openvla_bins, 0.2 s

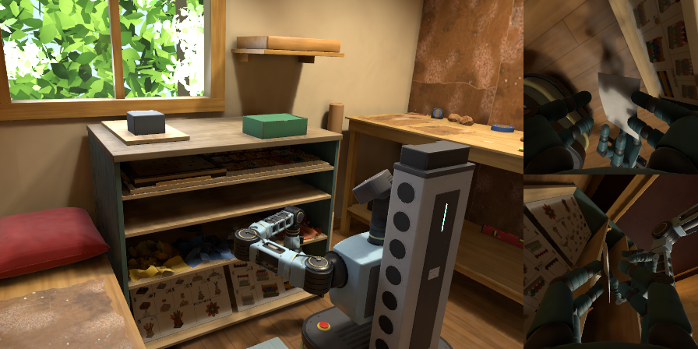R 190 399 1696, -95 -12 -29, 31 -51 -80, 20, tips 19 -18 131, 19 17 131, -19 18 131, -19 -18 131. L 121 375 1669, -4 95 30, -2 -30 95, 45, tips 19 31 115, 19 -30 114, -19 -30 114, -19 30 114. Base. Camera 1180, 4 -96 -29

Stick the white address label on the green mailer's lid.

128 128 128 128 128 128 46 128 128 128 128 128 128 128 128 128 128 128 128 128 128 128 128 128 128 102 128 127 127 128 128 128 128 128 128 128 128 128 128 128 128
